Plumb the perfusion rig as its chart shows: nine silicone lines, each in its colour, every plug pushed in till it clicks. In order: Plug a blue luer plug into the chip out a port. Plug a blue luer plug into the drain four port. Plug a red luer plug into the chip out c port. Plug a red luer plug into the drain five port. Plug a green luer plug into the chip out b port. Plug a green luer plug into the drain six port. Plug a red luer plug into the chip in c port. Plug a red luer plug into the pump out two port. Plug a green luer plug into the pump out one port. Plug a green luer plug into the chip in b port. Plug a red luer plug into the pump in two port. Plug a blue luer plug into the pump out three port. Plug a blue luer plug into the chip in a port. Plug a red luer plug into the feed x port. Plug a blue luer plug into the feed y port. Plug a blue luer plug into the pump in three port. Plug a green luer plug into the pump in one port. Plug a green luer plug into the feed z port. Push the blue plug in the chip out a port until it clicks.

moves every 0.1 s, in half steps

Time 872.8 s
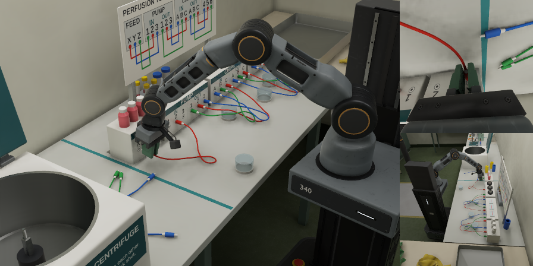C531 R457713571484598510444500417010e531613549

R490500509500500498500
R487500511
R485500511
R479498515
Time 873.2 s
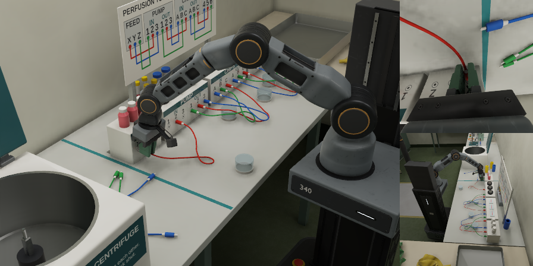C531 R455713573486598510444500417010e530615550

R471498518
R473498518
R477498513
R481498511
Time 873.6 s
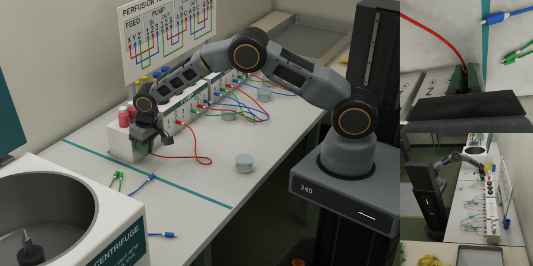C531 R453713574488599509444501417010e528619551

R483500511
R492500504
R504500498502500506500
R506498496
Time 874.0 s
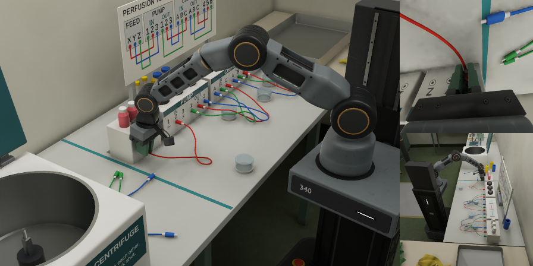C531 R453713574485598510445500417010e529617551

hold
R506498496
hold
R506498498500500500510
R504498496500500500509
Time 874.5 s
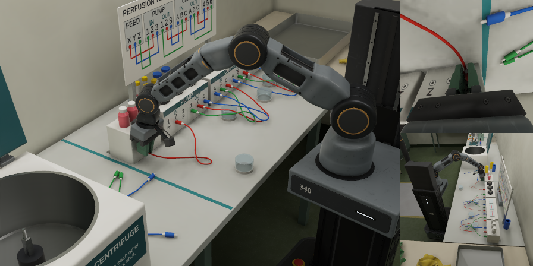C531 R453713574485598510445500417010e529617550

R504494496500500498516
R510476491
R513458487500504500500
R519456473500528502500
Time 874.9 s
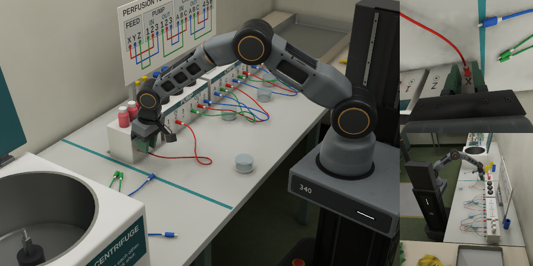C531 R455707572485598511442500418026e531613549

R518466459500554500500
R511484453500574500500
R508496458500584500500
R504504462500588500500
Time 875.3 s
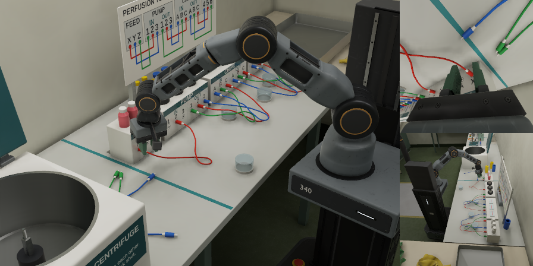C531 R457704563493598517408500460026e532609543

R500504462500590500500
R500506462500590500500
R500506462500588500500
R498508462500580500500
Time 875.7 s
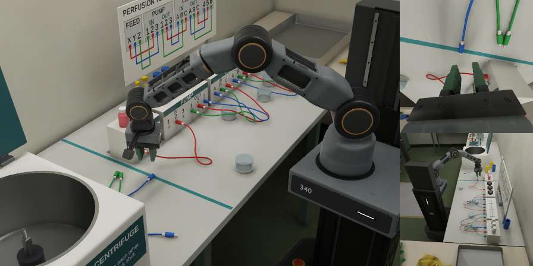C531 R457705556503598519401500516026e529613539

R498510464500566500500
R498512470500546500500
R499512474500528500500
R499510486
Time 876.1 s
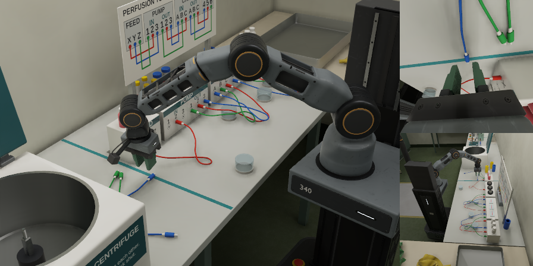C531 R457707549510598517414500551026e526617536

R500508496
R500506500500500502500
hold
R500500500500500500500
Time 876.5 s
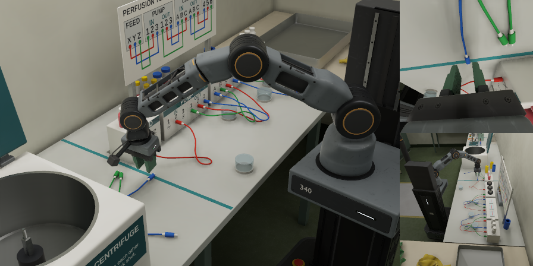C531 R457708549510598517414500551026e526618536

R500498500
hold
hold
R500518504
R502536508
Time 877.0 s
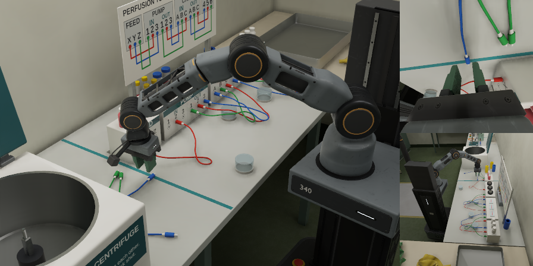C531 R457709549510598517414500551026e526619536

R503550510
R505550510
R502540508
R502528504
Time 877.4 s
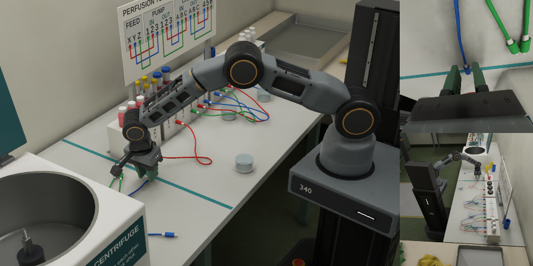C531 R458719551510598517414500551026e524624537

R500518502
R500512500
R500506500
hold
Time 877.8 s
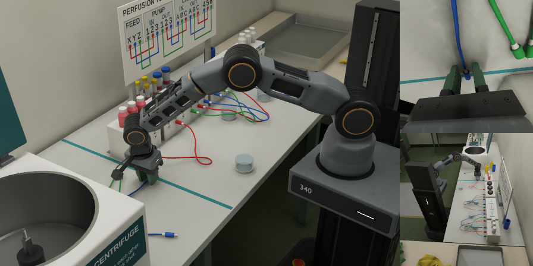C531 R458722551510598517414500551026e523625537

hold
R500500500500500500474
hold
hold
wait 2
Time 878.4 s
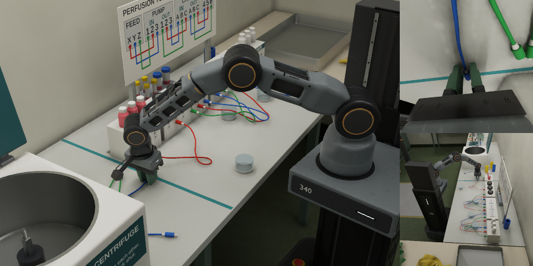C531 R458722551510598517414500551014e523625537

hold
hold
hold
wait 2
R502480504
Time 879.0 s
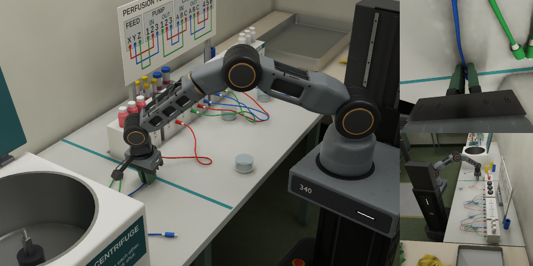C531 R458722551510598517414500551010e523625537

R505458512500498500500
R510440534500486500500
R515442549500468500500
R515454551500444500500
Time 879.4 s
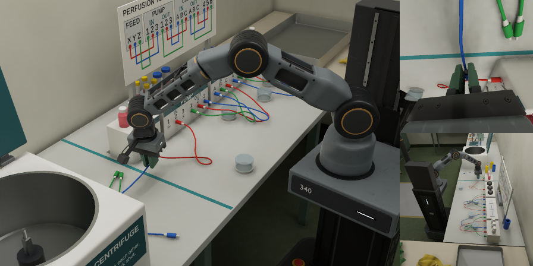C531 R459712557508598517409500541010e527617540

R512468541500422498500
R508478534500412498500
R506480530500410500500
R501484524502410500500
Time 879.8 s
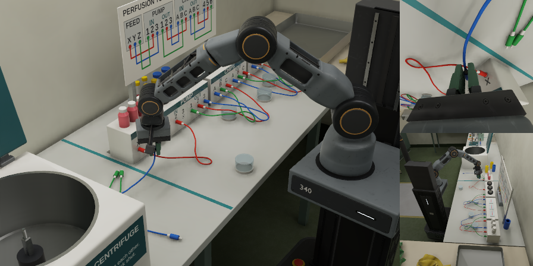C531 R462706565495598518403500474010e532609543

R501488518502410500500
R509500520500410500500
R520510529500414500500
R525522545500438500500
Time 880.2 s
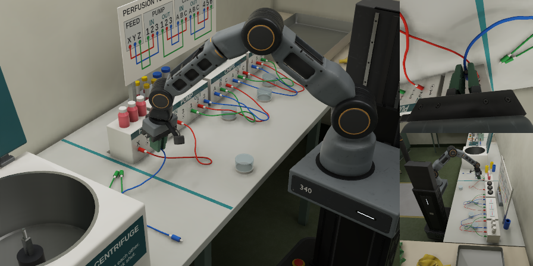C531 R463706570486598513432500427010e536605547

R521528553500466500500
R505530546500486500500
R490526531
R483516517
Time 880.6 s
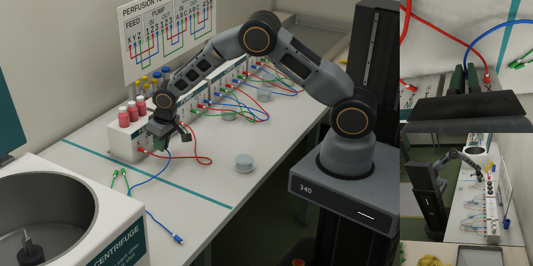C531 R465712579484598510444500417010e535608553

R488506509
R494500502
hold
hold
hold
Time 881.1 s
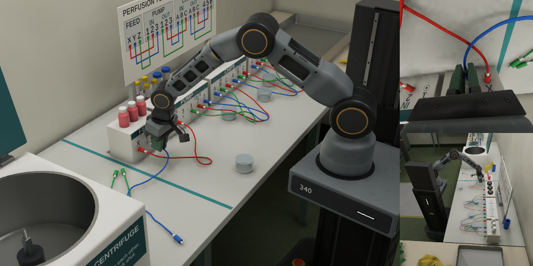C531 R463713580484598511444500417010e534610553

hold
R492500504
R486500509
R485500511
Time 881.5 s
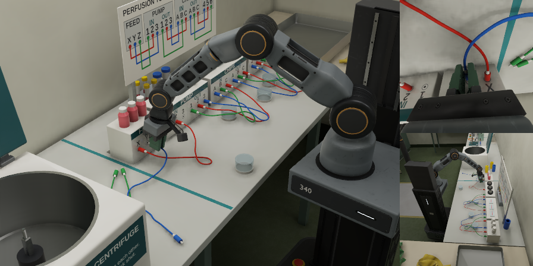C531 R461713581484598511444500417010e533611554

R485500511
R490500507500498500500
hold
hold
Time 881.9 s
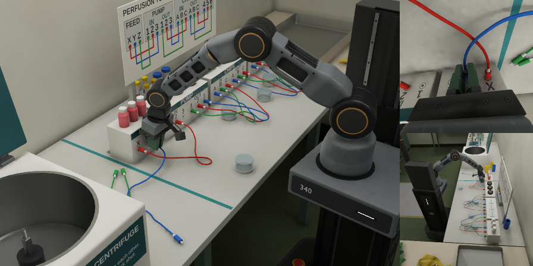C531 R460713582485598510445500417010e533613554

R483498511
R471498518
R471500520
R471500518
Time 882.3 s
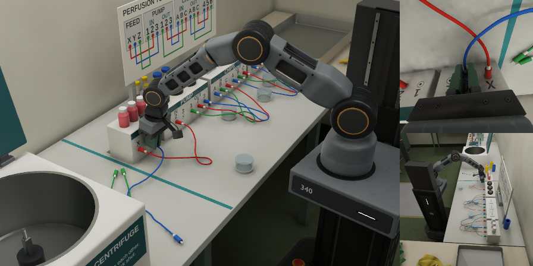C531 R459713583487599509445500417010e531616555

R477500513
R481498513
R490498507
R500498500
